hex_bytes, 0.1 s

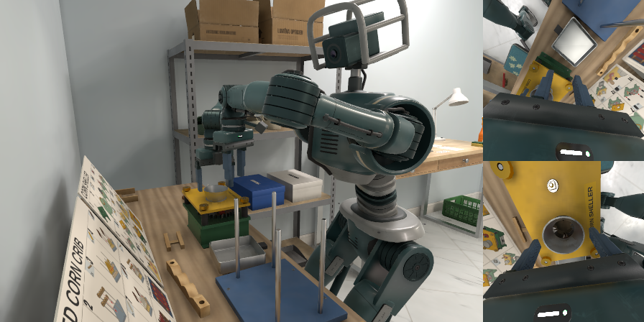R -88 292 954, -1 100 0, 91 0 42, 94. L -23 221 828, 0 100 0, -69 0 -72, 38. Base. Camera 455, 0 22 98, 100 2 0

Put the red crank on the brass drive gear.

800801784800800800247800800800800800800A72800800800
